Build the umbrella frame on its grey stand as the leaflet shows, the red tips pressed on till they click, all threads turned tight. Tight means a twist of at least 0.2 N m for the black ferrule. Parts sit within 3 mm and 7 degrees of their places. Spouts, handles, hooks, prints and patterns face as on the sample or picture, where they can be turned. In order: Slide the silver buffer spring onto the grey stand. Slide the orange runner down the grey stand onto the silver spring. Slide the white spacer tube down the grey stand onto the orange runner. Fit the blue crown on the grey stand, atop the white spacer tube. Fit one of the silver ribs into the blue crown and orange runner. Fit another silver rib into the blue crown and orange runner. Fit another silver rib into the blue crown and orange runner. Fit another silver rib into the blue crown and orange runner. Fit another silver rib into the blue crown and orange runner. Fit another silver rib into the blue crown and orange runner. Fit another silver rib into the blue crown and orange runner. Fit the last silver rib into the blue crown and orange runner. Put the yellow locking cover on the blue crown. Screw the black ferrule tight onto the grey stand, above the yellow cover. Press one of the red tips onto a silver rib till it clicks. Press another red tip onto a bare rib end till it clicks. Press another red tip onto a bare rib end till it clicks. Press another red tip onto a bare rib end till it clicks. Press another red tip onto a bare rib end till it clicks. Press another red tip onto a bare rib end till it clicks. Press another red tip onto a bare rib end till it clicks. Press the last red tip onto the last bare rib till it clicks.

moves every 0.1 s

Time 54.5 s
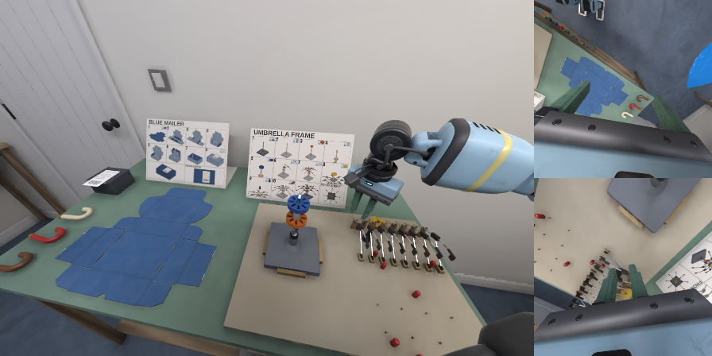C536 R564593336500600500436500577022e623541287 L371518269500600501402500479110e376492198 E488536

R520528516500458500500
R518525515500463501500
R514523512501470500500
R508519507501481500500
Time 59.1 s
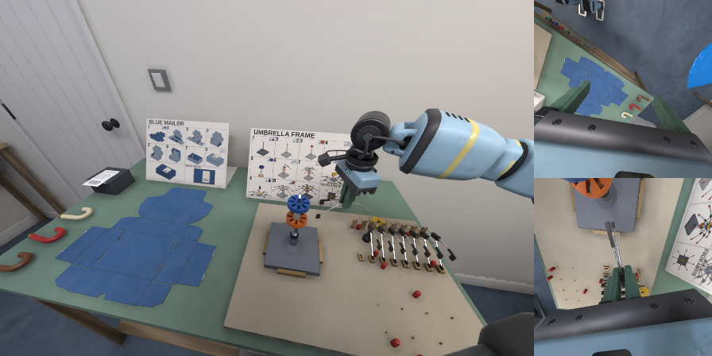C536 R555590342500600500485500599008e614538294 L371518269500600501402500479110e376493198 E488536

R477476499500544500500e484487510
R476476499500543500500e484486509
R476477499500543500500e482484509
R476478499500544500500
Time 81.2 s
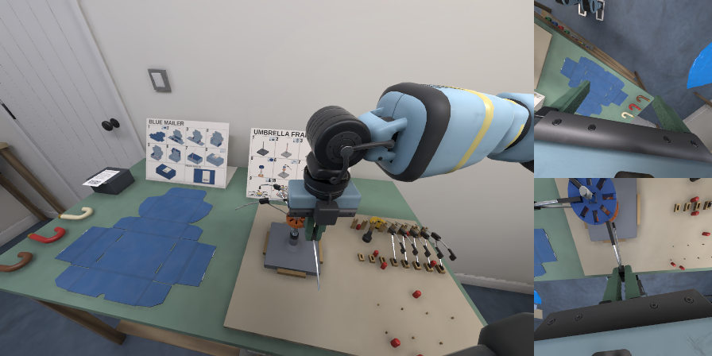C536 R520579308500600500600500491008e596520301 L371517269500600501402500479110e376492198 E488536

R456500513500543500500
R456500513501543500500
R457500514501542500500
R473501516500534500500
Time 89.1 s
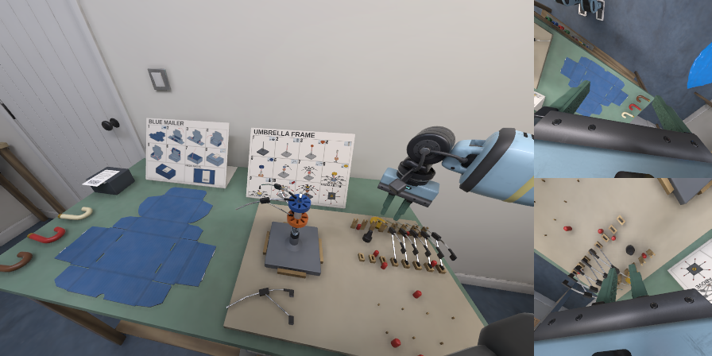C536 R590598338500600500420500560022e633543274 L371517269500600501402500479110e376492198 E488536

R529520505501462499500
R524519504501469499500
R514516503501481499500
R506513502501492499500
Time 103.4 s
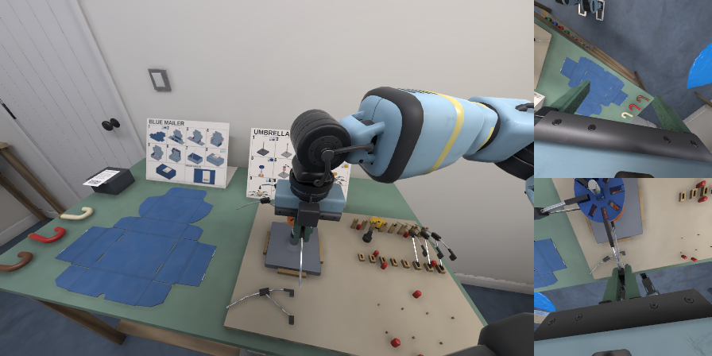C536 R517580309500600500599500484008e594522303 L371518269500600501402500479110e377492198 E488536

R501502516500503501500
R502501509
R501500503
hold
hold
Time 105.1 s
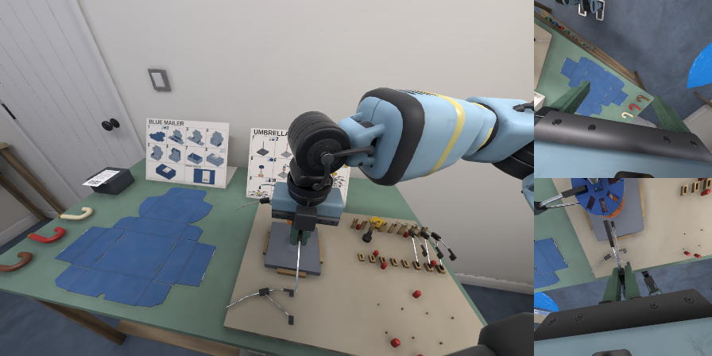C536 R516580306499600500599501483008e593522304 L371517269500600501402500479110e376492198 E488536

hold
R501501508
R502503515500499501500
R502503514
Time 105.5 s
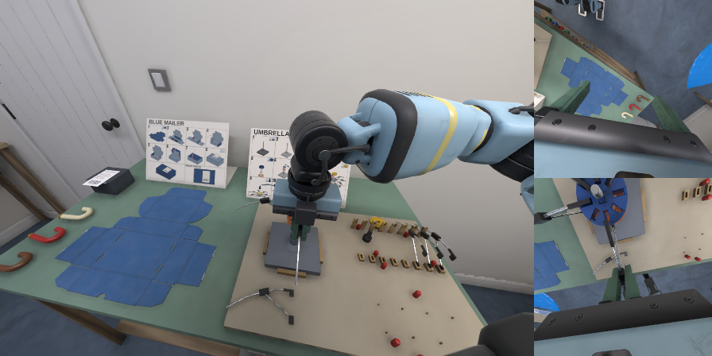C536 R516581310499600500599501484008e593523304 L371517269500600501402500479110e376492198 E488536

R501502510501500501500
R501501505
hold
R500500500
hold
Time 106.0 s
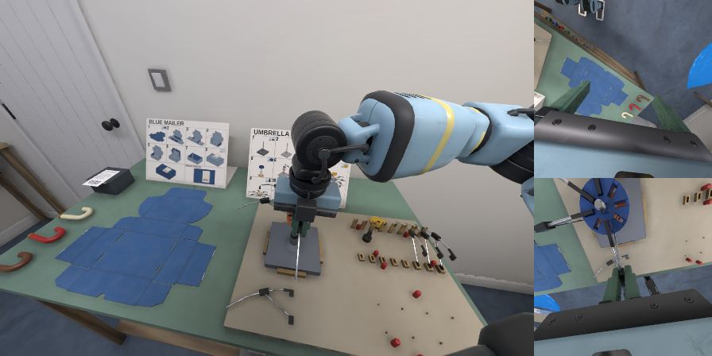C536 R517581312498600501599502484008e594524304 L371517269500600501402500479110e376492198 E488536

hold
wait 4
R500503500e499496499
R499505500e498498500
R499506500
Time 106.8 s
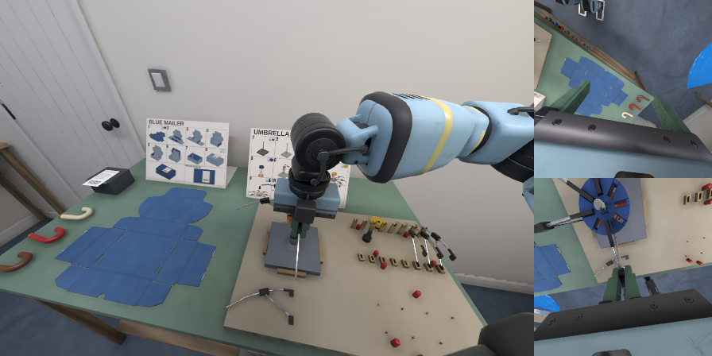C536 R516582312498600501599502484008e593524304 L371517269500600501402500479110e376492198 E488536

R500507500
R500507501
R500507501
hold
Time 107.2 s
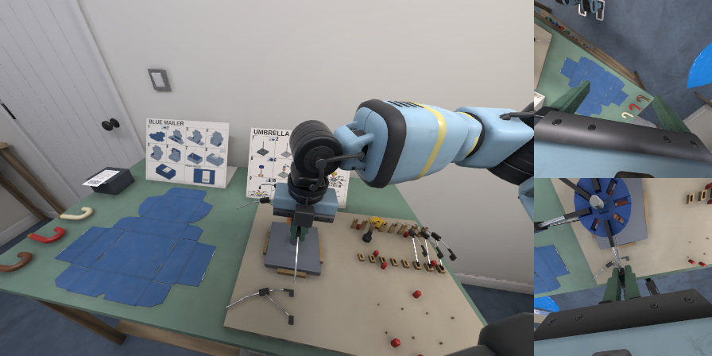C536 R516585312498600501599502484008e593525304 L371517269500600501402500479110e376492198 E488536

hold
hold
R500500500500500500514
hold
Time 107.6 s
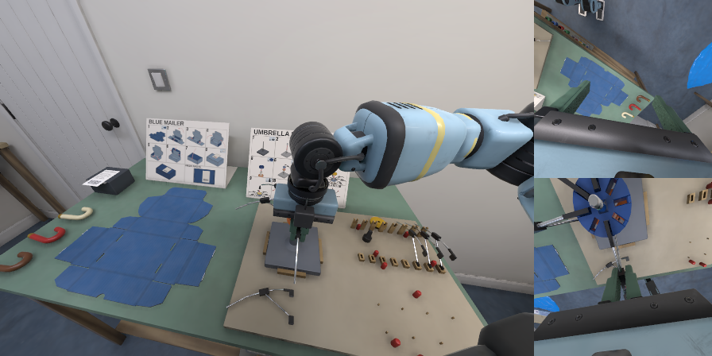C536 R516586312498600501599502484010e593525304 L371517269500600501402500479110e376492198 E488536

hold
hold
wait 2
R499485499500499500500
R496471498500495500500
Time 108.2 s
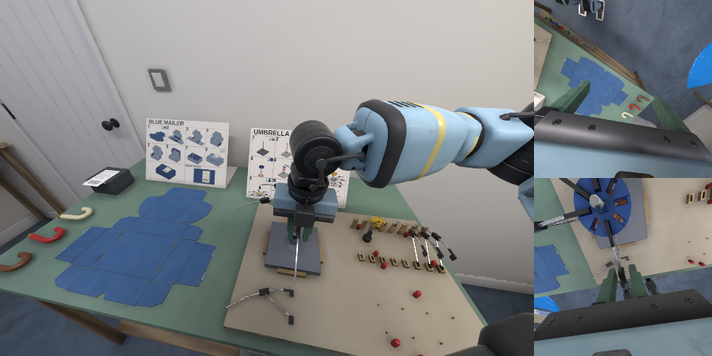C536 R516583312498600501599502484022e593524304 L371517269500600501402500479110e376492198 E488536

R486470492501482499500
R476477486501469499500
R473491486500463499500
R477505488500461500500e476504508
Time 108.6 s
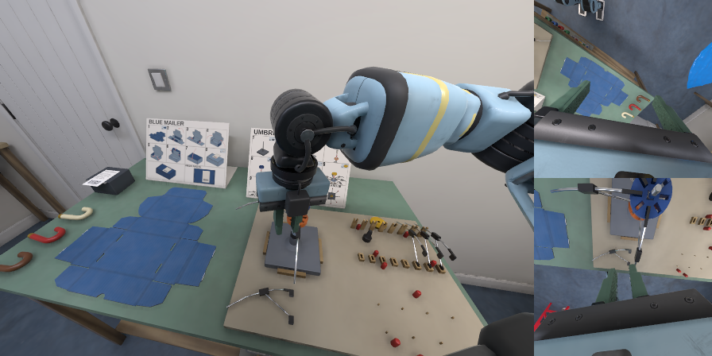C536 R508574307499600501597500524022e585520306 L371517269500600501402500479110e377492198 E488536

R483521491501460500500e483511508
R488532494501460500500e486517509
R490539494501461499500e488524509
R489539495501461500500e489524508
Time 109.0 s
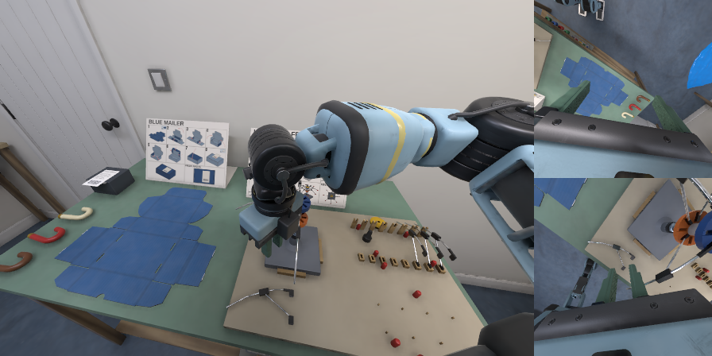C536 R501586304500600502566499575022e578527309 L371517269500600501402500479110e376492198 E488536

R490539494500460500500e488524507
R490538495501460500500e487521505
R490540495501461499500e486522505
R490537495501463499500
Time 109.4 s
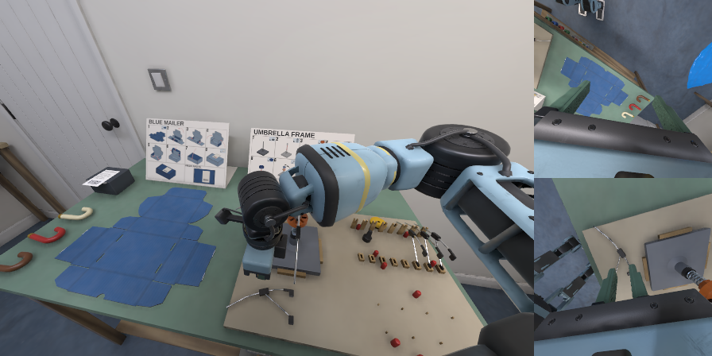C536 R497601302499600503518497598022e572537312 L371517269500600501402500479110e376492197 E488536

R493536495500471499500
R495529498501481500500
R498522500501491500500
R499515501
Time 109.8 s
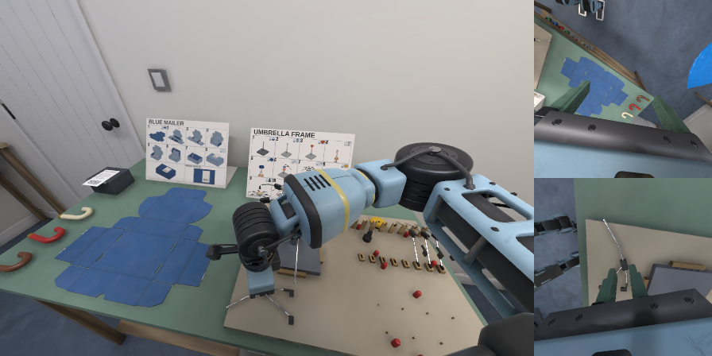C536 R494617300500600504480496598022e568545313 L371517269500600501402500479110e376492198 E488536

R500508500
hold
hold
hold
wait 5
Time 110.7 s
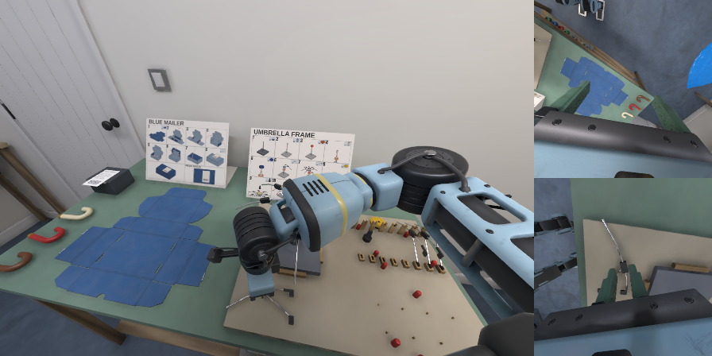C536 R494619300500600504480496598022e568546313 L371517269500600501402500479110e376492198 E488536

R500509501500500501500
R500519501
R500522500
R499518501
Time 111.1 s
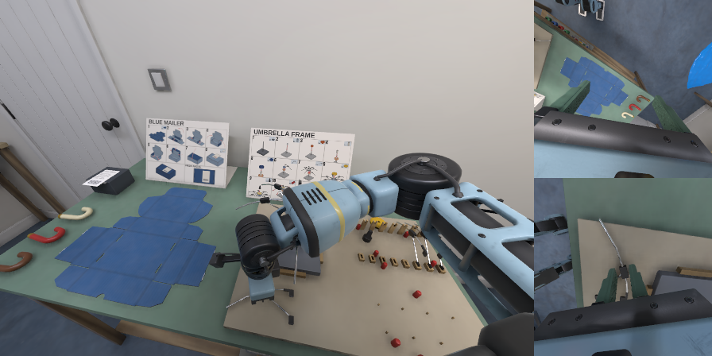C536 R494625301499600504480496598022e567550313 L371517269500600501402500479110e376492198 E488536

R499513500
R500509500
R500505500
R501503500
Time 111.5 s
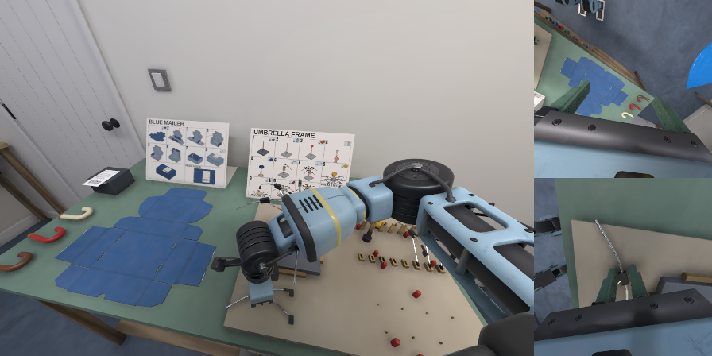C536 R494629301498600505480495598022e567553313 L371517269500600501402500479110e376492198 E488536

hold
hold
R502502499500500500487
hold
R501502499
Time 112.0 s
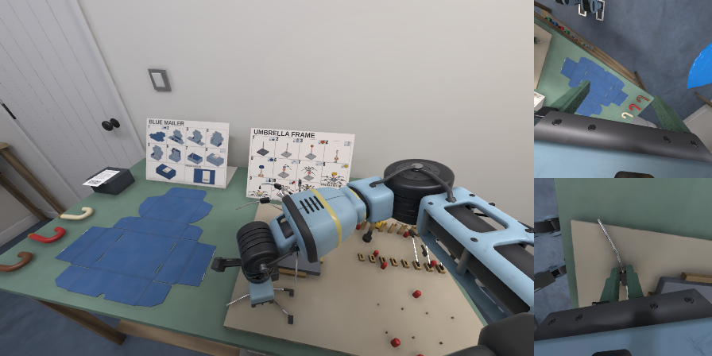C536 R494629301498600505480495598014e567553313 L371518269500600501402500479110e376492198 E488536

hold
hold
R502502499499500499496
R502502499499500499504
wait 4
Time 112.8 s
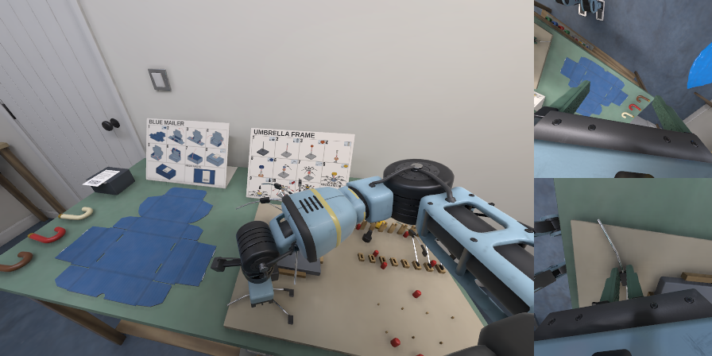C536 R494629301498600505480495598013e567553313 L371517269500600501402500479110e376492198 E488536

R501491499e499492500
R501480499e502484501
R500472500
R501474500
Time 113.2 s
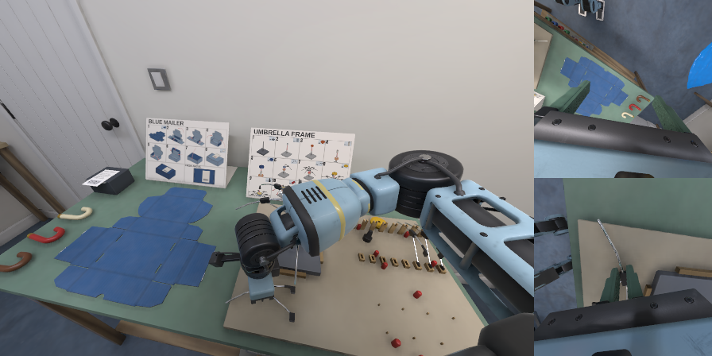C536 R494622300499600504480496598013e568547313 L371517269500600501402500479110e376492198 E488536

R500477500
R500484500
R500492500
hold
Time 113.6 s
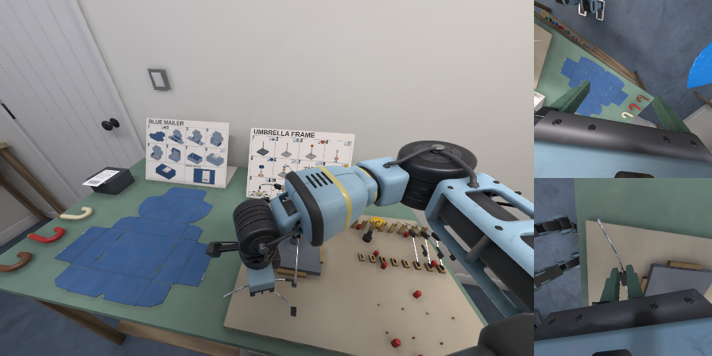C536 R494614301499600504480496598013e568544313 L371517269500600501402500479110e376492198 E488536

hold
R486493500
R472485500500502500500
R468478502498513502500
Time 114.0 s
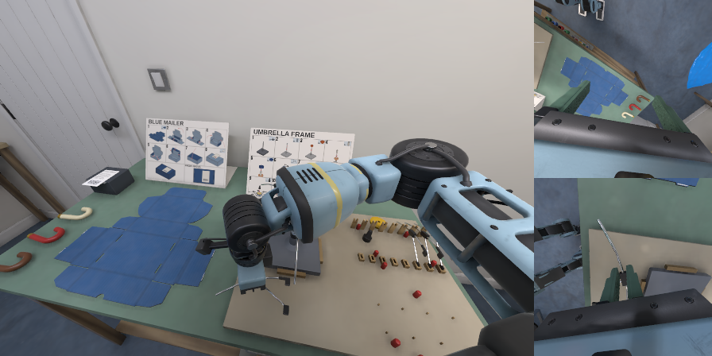C536 R490612301499600504480496598013e563542313 L371517269499600501402500479110e376492198 E488536

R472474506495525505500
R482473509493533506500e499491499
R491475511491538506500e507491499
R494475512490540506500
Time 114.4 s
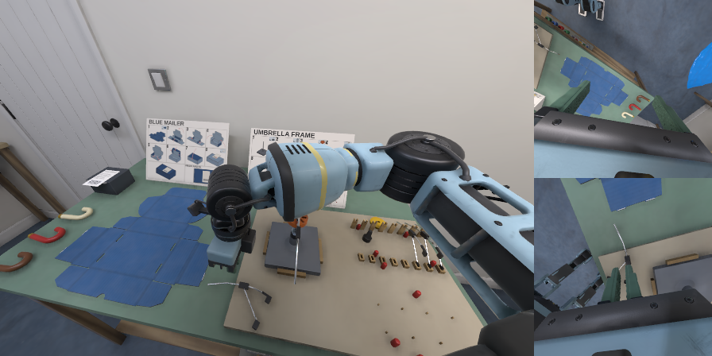C536 R480600305491600496528506596007e561539313 L371518269500600501402500479110e376492198 E488536

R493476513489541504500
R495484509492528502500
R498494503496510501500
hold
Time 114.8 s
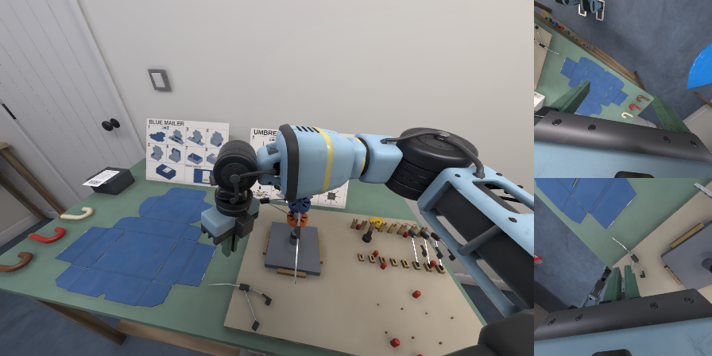C536 R478593308484598490563518576007e563538313 L371518269500600501402500479110e376493198 E488536

hold
R503512497503492498517
R505525494506482495500
R507536490508474492500
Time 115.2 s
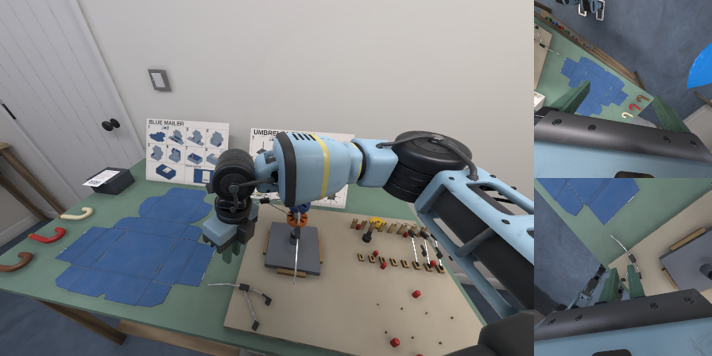C536 R478597307487599491556515581017e562540313 L371518269500600501402500479110e376493198 E488536

R508540489509471492500
R507539492506478494500
R504532496503488496500
R502524498501495498500
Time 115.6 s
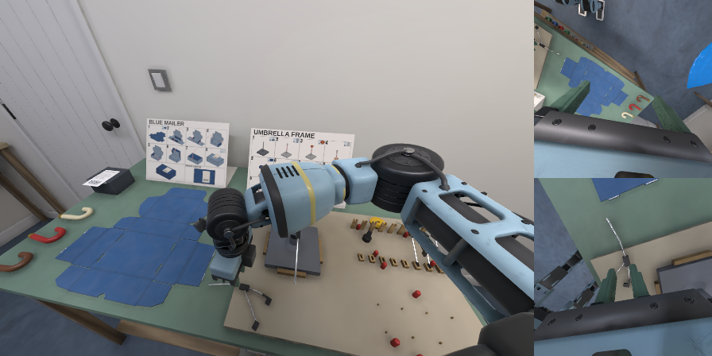C536 R482615304500600499524501597024e557546313 L371518269500600501402500479110e376492198 E488536

R500516500
R500508500
hold
hold
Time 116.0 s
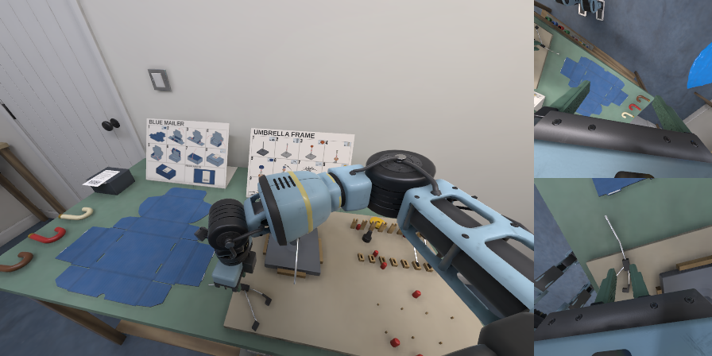C536 R482619303500600499523500597024e556548313 L371518269500600501402500479110e376492198 E488536

hold
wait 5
R498510503501500500500
R497519506
R498522504
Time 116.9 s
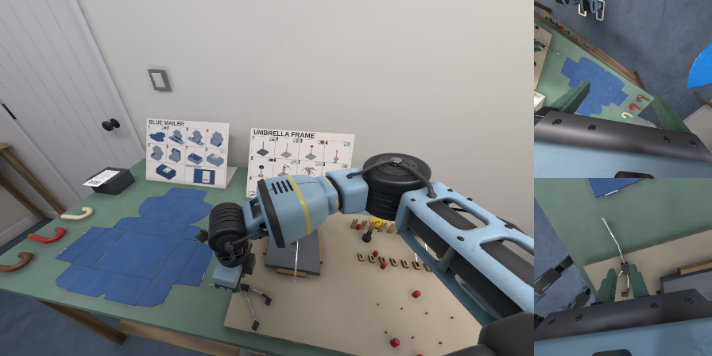C536 R481622304500600500523500597024e555550313 L371518269500600501402500479110e376493198 E488536

R499519502e497507499
R500513501
R500507500
R500504500
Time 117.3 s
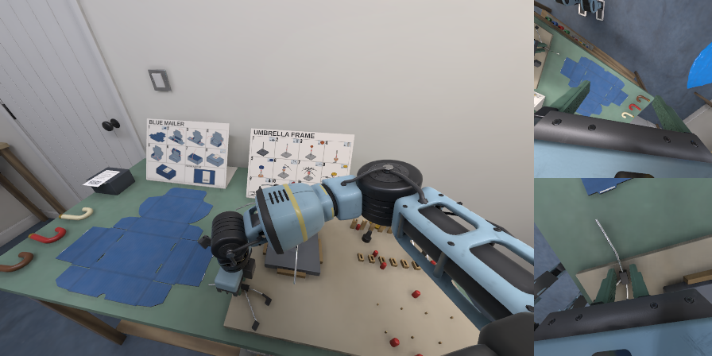C536 R481629305500600500523500597024e554553313 L371518269500600501402500479110e376493198 E488536

hold
hold
hold
R500501500
hold
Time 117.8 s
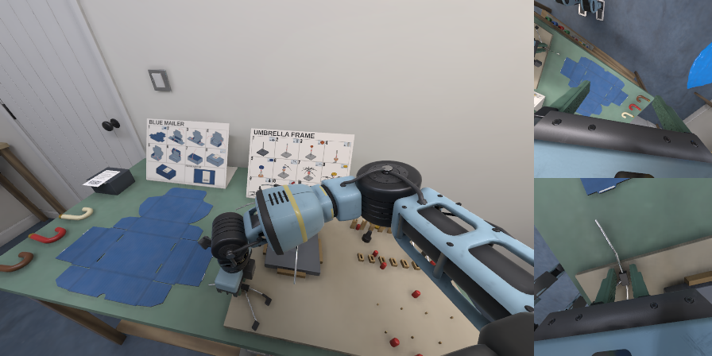C536 R481630305500600500523500597024e554554313 L371518269500600501402500479110e376493198 E488536

R500501500
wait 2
R500501500
hold
R500501500
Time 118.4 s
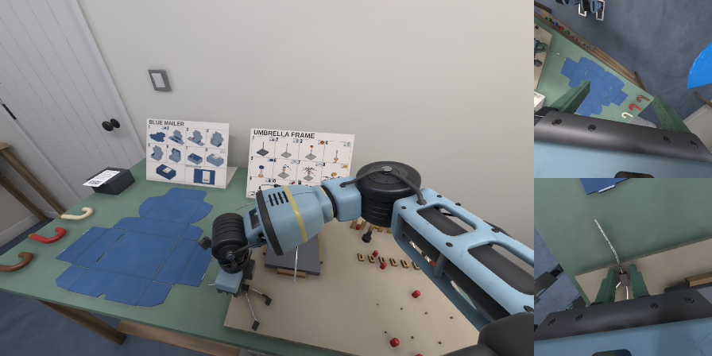C536 R481630305500600500523500597024e554554313 L371518269500600501402500479110e376493198 E488536

hold
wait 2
R500500500500500500484
hold
hold
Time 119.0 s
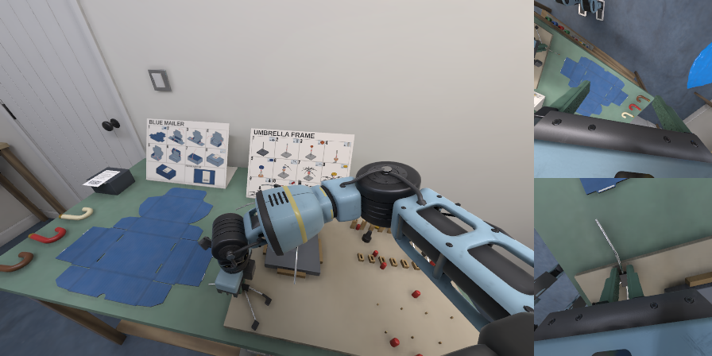C536 R481630305500600500523500597014e554554313 L371518269500600501402500479110e376493198 E488536

hold
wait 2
R500496499
R500493499
R500492500
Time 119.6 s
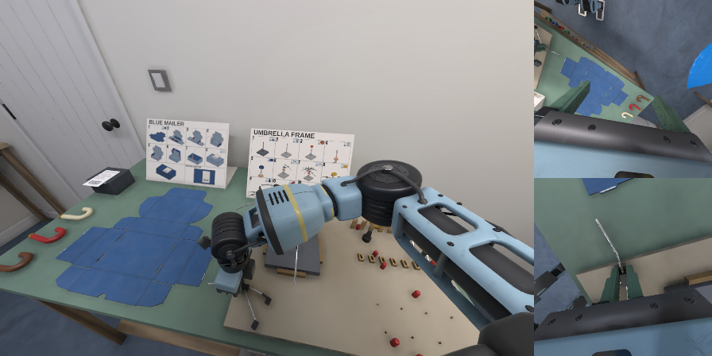C536 R481629305500600500523500597013e554553313 L371518269500600501402500479110e376493198 E488536

R500493500
R500496500
hold
hold
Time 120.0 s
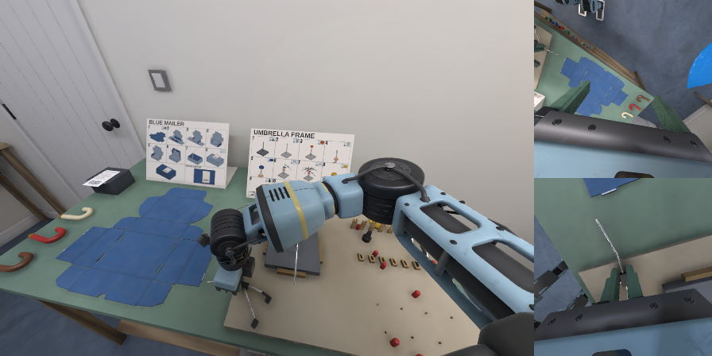C536 R481627305500600500523500597013e554552313 L371518269500600501402500479110e376493198 E488536

R489492505
R478484510500501500500
R476478512499507502500
R480474512497516503500
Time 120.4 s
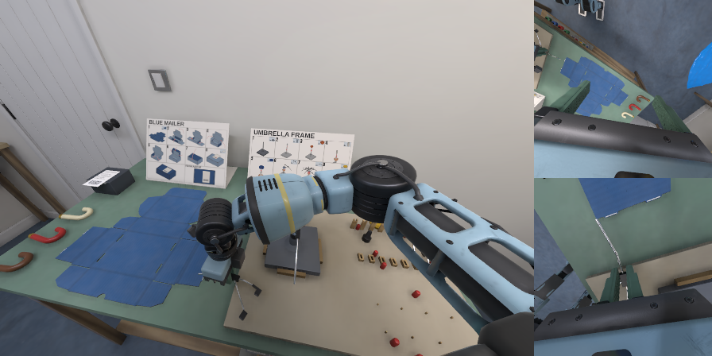C536 R474621309499600500527501596013e549550312 L371518269500600501402500479110e376493198 E488536

R487467511494527505500
R494464510492536506500
R498464510490540505500
R499464509489540504500
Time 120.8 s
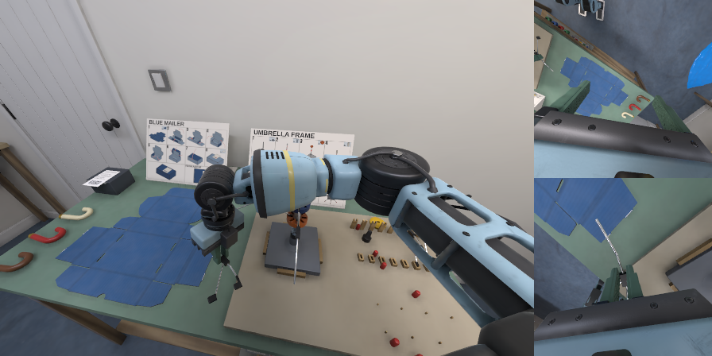C536 R470606313489599491570514570013e552546313 L371518269500600501402500479110e376493198 E488536

R499465508487540503500
R499465508486540503500e513487501
R499464509484539501500e511486500
R499464508483538500500
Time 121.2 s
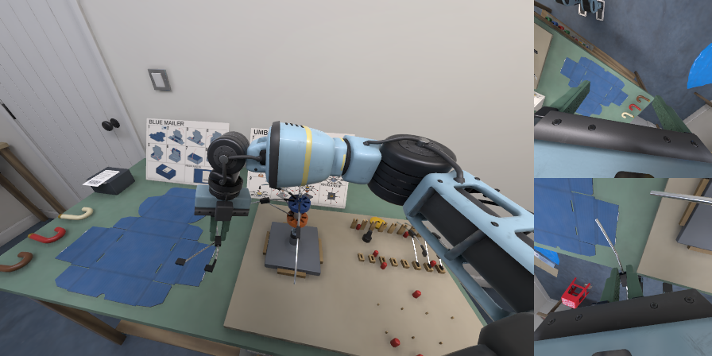C536 R470590317476595481595527514013e558540313 L371518269500600501402500479110e376493198 E488536

R499464508482538499500
R499465508481537498500
R500463509480537497500
R500464509479535496500
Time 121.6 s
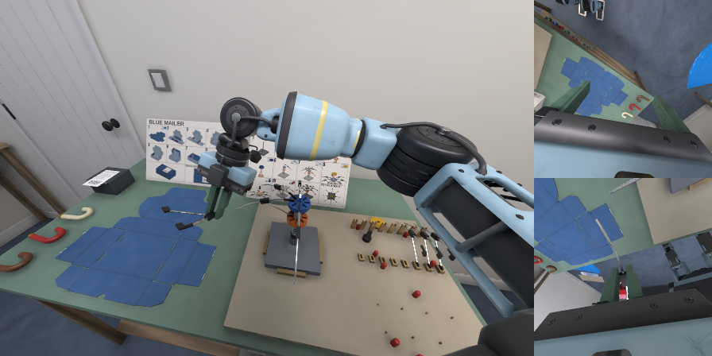C536 R469574321464589472586520452013e561535312 L371518269500600501402500479110e376492198 E488536

R499468508480531496500
R499473506482527496500
R500480505486519497500
R500488503491511498500
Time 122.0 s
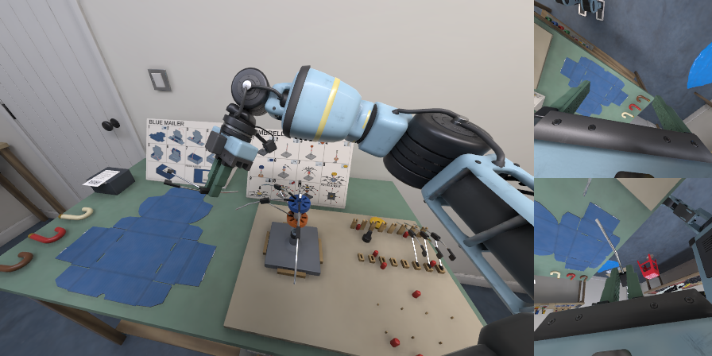C536 R469562324456583466562501421013e562531312 L371518269500600501402500479110e376492198 E488536

R500495501496505499500
hold
hold
L512504509501499495460
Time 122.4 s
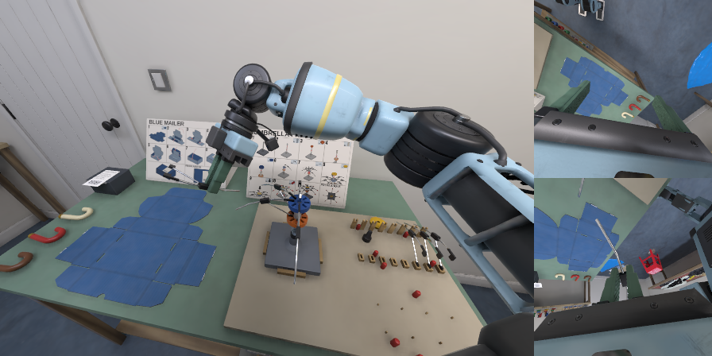C536 R469560324454581464556495417013e562531312 L371518269500600501402500479110e376493198 E488536

L526509519502497489460
L539513527502496484460
L547515533503495480460
L550516536503495479460
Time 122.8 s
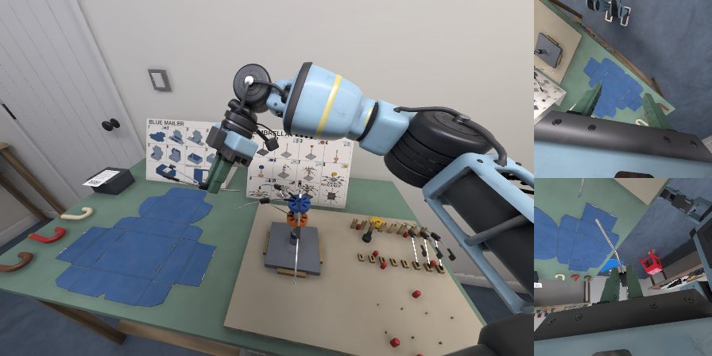C536 R469560324454581464556495418013e562531312 L387523280522597505406522474065e376493204 E488536

L551516536503495478471e494509523
L551516536502495477500e487520526
L551516537502495477500e484527529
L550515537502495477500e485530530
